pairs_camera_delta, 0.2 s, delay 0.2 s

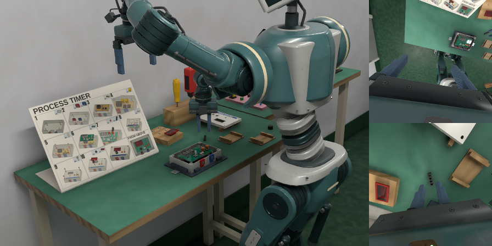R 79 22 1935, 5 92 38, 100 -1 -8, 28. L -137 -168 1406, 4 92 39, 71 -30 64, 110. Base. Camera 818, -4 -92 -38

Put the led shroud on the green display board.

R: position x=+2 y=+14 z=+10 rotation rx=+0.1 ry=+0.5 rz=+0.2 | base forward=+0 left=+0 turn_left=+0.0
